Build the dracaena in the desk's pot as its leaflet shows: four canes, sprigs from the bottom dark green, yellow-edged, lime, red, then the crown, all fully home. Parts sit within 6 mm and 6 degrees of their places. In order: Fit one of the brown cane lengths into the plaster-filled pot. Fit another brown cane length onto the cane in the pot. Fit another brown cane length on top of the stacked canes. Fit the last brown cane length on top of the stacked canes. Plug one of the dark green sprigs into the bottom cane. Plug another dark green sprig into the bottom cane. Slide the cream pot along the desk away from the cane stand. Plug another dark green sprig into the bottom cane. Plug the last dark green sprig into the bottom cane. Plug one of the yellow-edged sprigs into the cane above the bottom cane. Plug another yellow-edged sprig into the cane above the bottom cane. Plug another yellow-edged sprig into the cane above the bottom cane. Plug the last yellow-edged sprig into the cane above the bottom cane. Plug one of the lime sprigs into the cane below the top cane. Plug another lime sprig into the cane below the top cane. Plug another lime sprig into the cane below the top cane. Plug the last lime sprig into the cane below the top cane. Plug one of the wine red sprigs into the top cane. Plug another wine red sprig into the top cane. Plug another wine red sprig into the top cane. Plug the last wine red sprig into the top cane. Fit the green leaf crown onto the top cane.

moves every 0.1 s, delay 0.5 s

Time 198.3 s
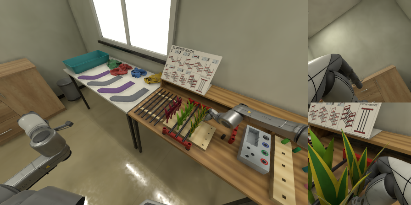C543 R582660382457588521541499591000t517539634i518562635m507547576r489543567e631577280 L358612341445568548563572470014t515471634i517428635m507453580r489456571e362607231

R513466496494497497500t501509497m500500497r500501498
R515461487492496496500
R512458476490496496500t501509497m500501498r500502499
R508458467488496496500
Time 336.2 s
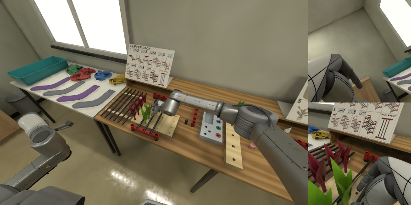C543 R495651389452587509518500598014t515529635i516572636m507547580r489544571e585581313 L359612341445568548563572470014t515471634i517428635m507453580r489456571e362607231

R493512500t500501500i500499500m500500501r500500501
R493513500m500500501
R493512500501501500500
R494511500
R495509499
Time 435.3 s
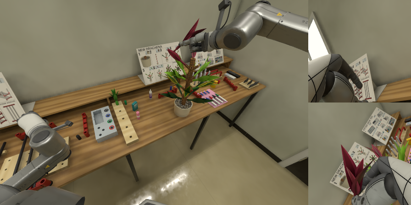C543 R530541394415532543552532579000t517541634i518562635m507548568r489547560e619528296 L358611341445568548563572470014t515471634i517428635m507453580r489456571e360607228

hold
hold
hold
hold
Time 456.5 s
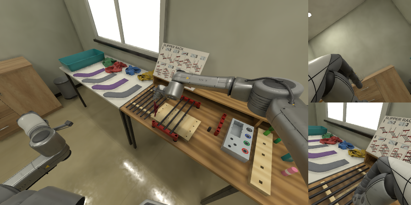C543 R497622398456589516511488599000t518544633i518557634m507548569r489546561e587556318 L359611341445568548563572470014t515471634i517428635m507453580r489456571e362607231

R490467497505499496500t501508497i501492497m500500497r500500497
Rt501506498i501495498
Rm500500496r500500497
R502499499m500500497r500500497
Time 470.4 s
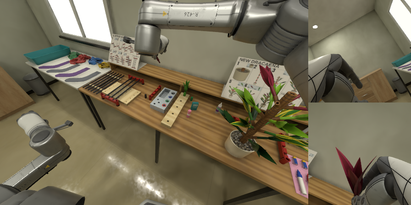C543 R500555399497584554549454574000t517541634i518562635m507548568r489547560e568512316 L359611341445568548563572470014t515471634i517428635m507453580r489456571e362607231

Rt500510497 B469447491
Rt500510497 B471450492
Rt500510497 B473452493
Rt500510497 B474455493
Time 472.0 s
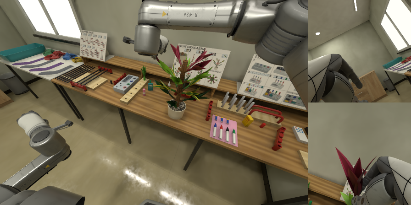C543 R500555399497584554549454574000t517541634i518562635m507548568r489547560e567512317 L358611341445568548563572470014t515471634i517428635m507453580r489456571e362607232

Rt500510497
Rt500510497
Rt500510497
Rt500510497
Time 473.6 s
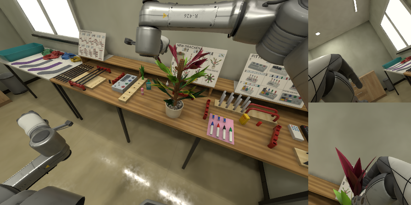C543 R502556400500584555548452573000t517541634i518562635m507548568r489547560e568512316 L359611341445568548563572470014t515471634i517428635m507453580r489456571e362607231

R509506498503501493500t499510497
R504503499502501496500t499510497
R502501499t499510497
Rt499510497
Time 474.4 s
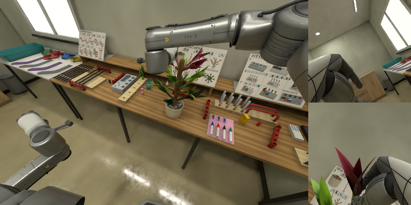C543 R518564402523576561538435566000t517540634i518562635m507548568r489547560e570513316 L359611341445568548563572470014t515471634i517428635m507453580r489456571e362607231

R504503499t499510497
R505503499t499510497
R505503500501500500500t499510497
R506503500t499510497
R506504500t499510497
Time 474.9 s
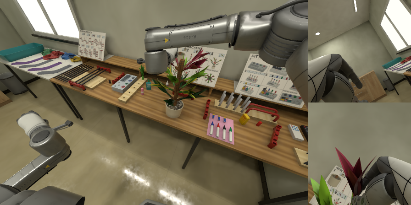C543 R518565403524576561538435566000t517541634i518562635m507548568r489547560e569513316 L359611341445568548563572470014t515471634i517428635m507453580r489456571e362607231

R507505501t499510497
R507505501t499510497
R507504501t499510497
R506503500t499510496
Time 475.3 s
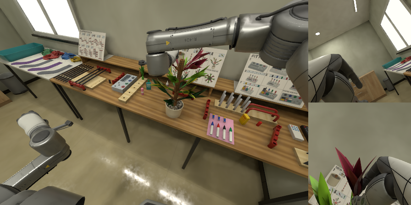C543 R519566403525575561537434566000t517540634i518562635m507548568r489547560e570514316 L359611341445568548563572470014t515471634i517428635m507453580r489456571e362607231

Rt499510496
Rt499510497
Rt499510497
Rt499510497
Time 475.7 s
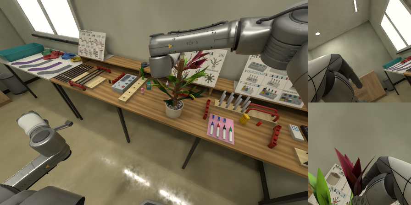C543 R522569404525575561537434566000t517540634i518562635m507548568r489547560e572515317 L359611341445568548563572470014t515471634i517428635m507453580r489456571e362607231

Rt499510497
Rt499510497
Rt500506498i501494498
Rt500501500i500499500
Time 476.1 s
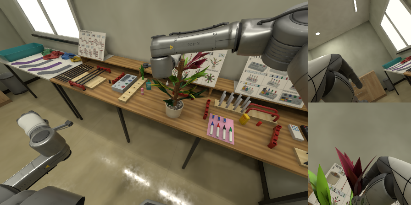C543 R523570404525575561537434566000t517540634i518561635m507548568r489547560e572515317 L359611341445568548563572470014t515471634i517428635m507453580r489456571e362607231

Rt500499500i500501500
hold
Rt500499500i500501500
Ri500501500
Rt499496500i499504500
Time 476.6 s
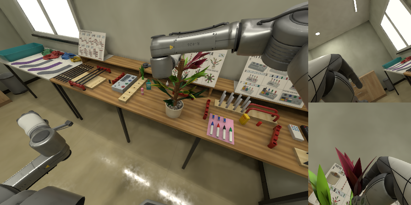C543 R523570404525575561537434566000t517540634i518562635m507548568r489547560e572515317 L359611341445568548563572470014t515471634i517428635m507453580r489456571e362607231

Rt499492500i499508500m500499505r500498504
Rt499492500m500499504r500499505
Rm500497505r500499506
Rm500500506r500499506
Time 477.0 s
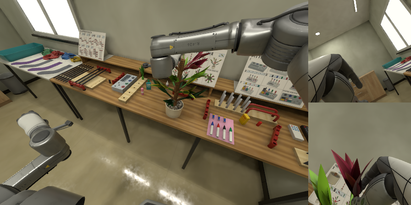C543 R523570404525575561537434566001t516538634i518563636m507548568r489547560e572515317 L359611341445568548563572470014t515471634i517428635m507453580r489456571e362607231

hold
Rm500501504r500498504
hold
R502499497m500500502
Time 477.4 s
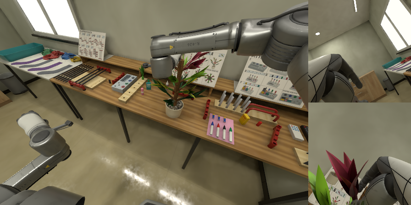C543 R523570404525575561537434566011t515531634i517570636m507547572r489545564e572515317 L359611341445568548563572470014t515471634i517428635m507453580r489456571e362607231

R504496493m500500502
R506493490
R508490488
R508490487
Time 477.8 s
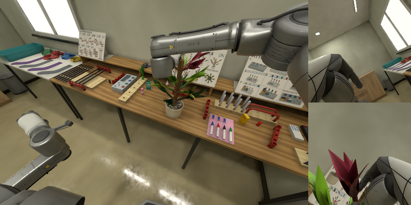C543 R523570404525575561537434566014t515529634i517572636m507547578r489544570e572515317 L359611341445568548563572470014t515471634i517428635m507453580r489456571e362607231

R508489486
R509487485499501501500
R510484483497501503500
R513479480496502504500
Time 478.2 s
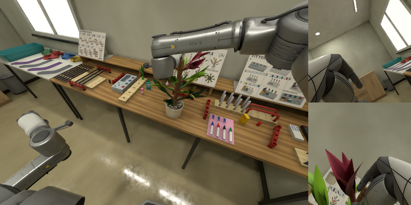C543 R524568402525575561537434566014t515529634i517572636m507547580r489543571e574514316 L359611341445568548563572470014t515471634i517428635m507453580r489456571e362607231

R517472475495503505500
R519467469494504506500
R522467465493504507500
R524470462492504508500
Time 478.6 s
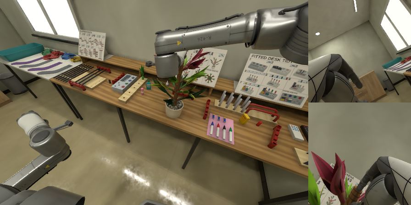C543 R527564397524575561537435566014t515529634i517572636m507547580r489543571e579510313 L359611341445568548563572470014t515471634i517428635m507453580r489456571e362607231

R526475459492504508500e533489475
R527481457491504508500
R528490455491505508500
R529497455491505508500
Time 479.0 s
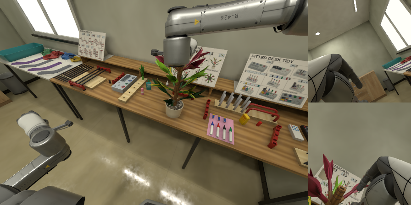C543 R533553386521581555545442569014t515529634i517572636m507547580r489543571e588502306 L359611341445568548563572470014t515471634i517428635m507453580r489456571e362607231

R530504455490505507500
R530510456490506507500
R530514457490506506500
R530517458489506506500
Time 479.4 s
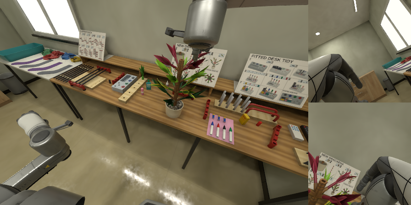C543 R543543369513589545554456572014t515529634i517572636m507547580r489543571e602496295 L359611341445568548563572470014t515471634i517428635m507453580r489456571e362607231

R530520459489506506500
R531521461489507506500
R532522462489508506500
R533522463488508506500
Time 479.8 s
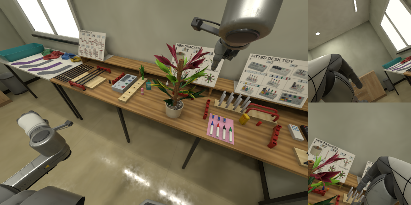C543 R555545350506594533564471572014t515529634i517572636m507547580r489543571e616496283 L359611341445568548563572470014t515471634i517428635m507453580r489456571e362607232

R535522464488508506500
R536522465488508507500e523514458
R537521466488508507500e520513455
R538519467488508507500
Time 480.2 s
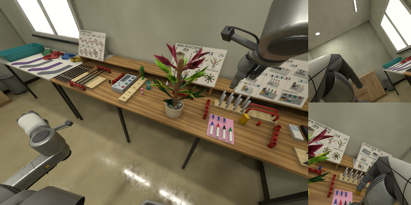C543 R567553332499598519572488569014t515529634i517572636m507547580r489543571e628501271 L358611341445568548563572470014t515471634i517428635m507453580r489456571e362607232

R539519466489508507500
R538519466490507507500
R537519466491506507500
R536519465492506507500
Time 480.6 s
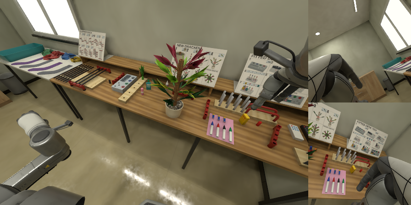C543 R581563317491600503580506560014t515529634i517572636m507547580r489543571e639507254 L358611341445568548563572470014t515471634i517428635m507453580r489456571e362607232

R534519464492505506500
R532520463493504506500
R531519463494504506500
R527517464495504505500
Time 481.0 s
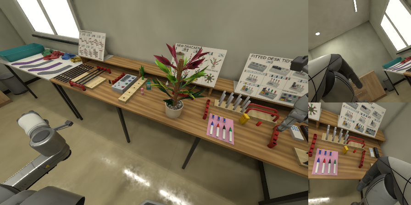C543 R596571302479597489584523549014t515529634i517572636m507547580r489543571e645514232 L358611341445568548563572470014t515471634i517428635m507453580r489456571e362607232

R522513469496503504500
R516510476497502502500e492504475
R511506483498502501500
R507503489499501501500
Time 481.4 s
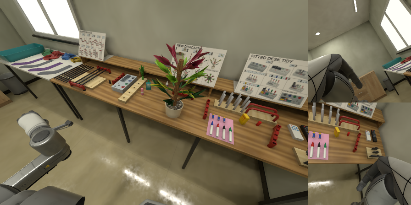C543 R611580286468593480584537539014t515529634i517572636m507547580r489543571e644518209 L358611341445568548563572470014t515471634i517428635m507453580r489456571e361607232

hold
R500500498
hold
hold
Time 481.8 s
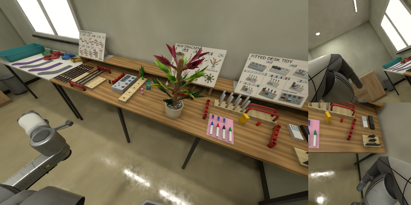C543 R620586273461589476583545532014t515529634i517572636m507547580r489543571e640519193 L358611342445568548563572470014t515471634i517428635m507453580r489456571e362607233

hold
hold
R498499500
hold
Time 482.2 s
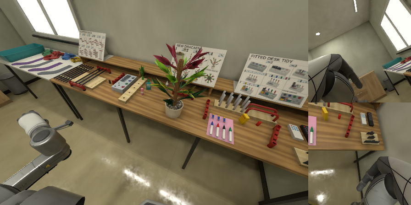C543 R622587270460588476583546531014t515529634i517572636m507547580r489543571e638519190 L358611341445568548563572470014t515471634i517428635m507453580r489456571e361607232

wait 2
Li500499500
Lt499507502i500491502m499499509
Lt497520502i501481502m499492529
Lt495528501i505471501m498464549
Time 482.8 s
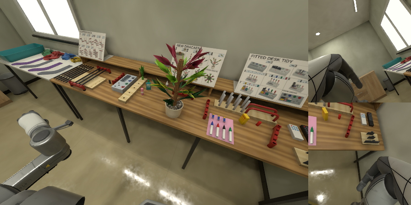C543 R622587271460588476583546531014t515529634i517572636m507547580r489543571e639519190 L358611341445568548563572470014t515471634i517428635m507453580r489456571e361607232

Lt496528498i505471498m501438543
Lt497521497i506481498m501444523
Li505491498m501468504
Li503497499m501489500
Lm500497500
L500500500t501496501i501500500m500504500
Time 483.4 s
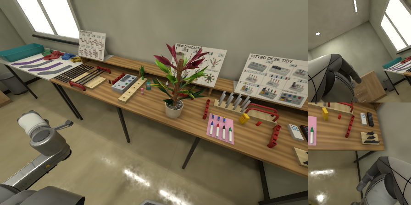C543 R622587271460588476583546531014t515529634i517572636m507547580r489543571e639519190 L358611341445568548563572470047t512489636i519408638m506445612r489456571e362607232

L501502504500500499500t501492501i500503500m500509500
L502504510501500497500t502490501i500506500m500511500
L503506516501500495500t502490500i500507499m500511500
L505508522501500494500t502491500m500511500e505511523
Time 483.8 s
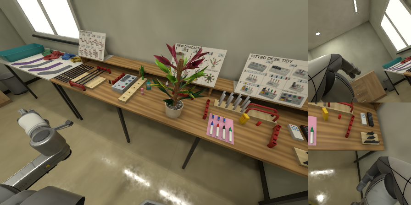C543 R622587271460588476583546531014t515529634i517572636m507547580r489543571e639519190 L358611341445568548563572470104t509510633i525390636m507388635r489456571e362607232

L508510528502500492500t502491500i500505499m500511500e507513529
L510511532502500490500t502491500i500507500m500511500e510515532
L512511536502501488500t502490500i500509500m500511500e513516534
L513511537502501487500t502491500i500510500m500511500e514515534
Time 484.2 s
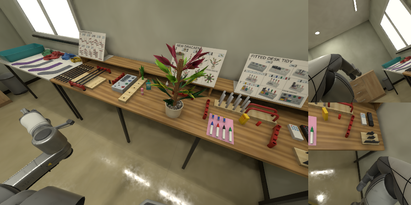C543 R622587271460588476583546531014t515529634i517572636m507547580r489543571e639519190 L359612344446569548564571470090t510502634i525395637m507396635r489456571e362609235

L513511535502501488500t502491500i500511500m500505500e514513532
L512510530502501489500t501492500i500511500m500505500e514511527
L510508524502501492500t500498500i500505500e511508521
L508507518501501494500t500497500i500505500m500502500
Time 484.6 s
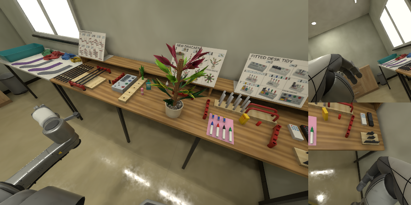C543 R622587271460588476583546531014t515529634i517572636m507547580r489543571e639519190 L363617356454574550572563472068t512491634i525403636m507410635r489456571e366615246

L505504512501500496500m500502499
L503502507501500497500t500501500i500501500m501500500
Lt500499500i500501500m500499500
Lm500499501
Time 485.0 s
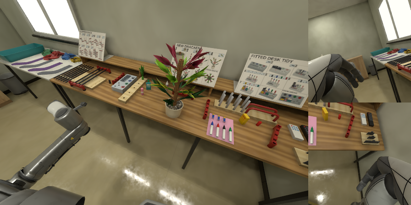C543 R622587271460588476583546531014t515529634i517572636m507547580r489543571e639519190 L369622371469579552582551472045t514479634i525417636m507420635r489456571e372621260

hold
L500499499
hold
hold
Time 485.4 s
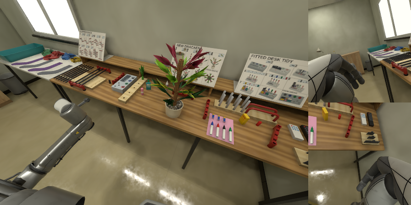C543 R622587270460588476583546531014t515529634i517572636m507547580r489543571e638519190 L372624377474581553585545473039t514477634i525421636m507422635r489456571e375623265

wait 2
B500501499
B502506494
L500500499 B505515487
B508524480
B510533472
B513540465
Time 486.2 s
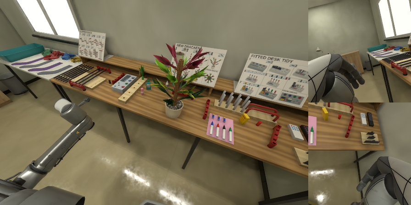C543 R622587271460588476583546531014t515529634i517572636m507547580r489543571e638519190 L372625377475581553585545472039t514477634i525422636m507421636r489456571e375623265

B516547459
B519553454
B520558450
B522561446
